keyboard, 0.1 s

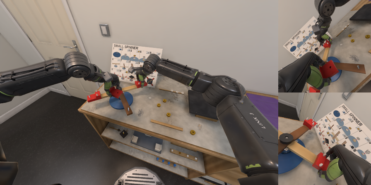R 9 400 509, 0 100 -1, -39 1 92, 26, tips 15 18 124, 15 74 126, 6 45 63, -10 42 56, -22 41 51. L -132 338 361, 1 100 0, -47 0 -88, 26, tips 14 -18 124, 15 -73 125, 6 -45 63, -10 -43 56, -22 -42 51. Base. Head 3 44. Camera 517, 0 69 72, 100 0 0

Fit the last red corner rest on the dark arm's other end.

R> r2 s1 thumb 1 -2 0 index 0 3 0 L> d8 s5 e5 x16
